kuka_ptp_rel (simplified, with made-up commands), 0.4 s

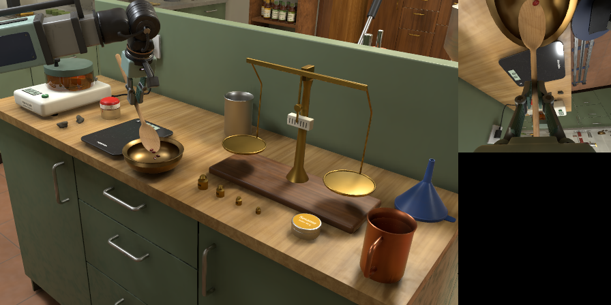R joints 34 99 54 16 22 -103 -102, 515 -211 158, 13 34 -93, -95 31 -2, 10. Torso joints 655. Base. Camera -241 -1130 567, 71 56 -43, 63 -77 3

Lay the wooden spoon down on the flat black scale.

PTP_REL {A1 3.37, A2 -0.16, A3 5.6, A4 5.9, A5 6.05, A6 -2.83, A7 -1.13}
GRIP(0.0)
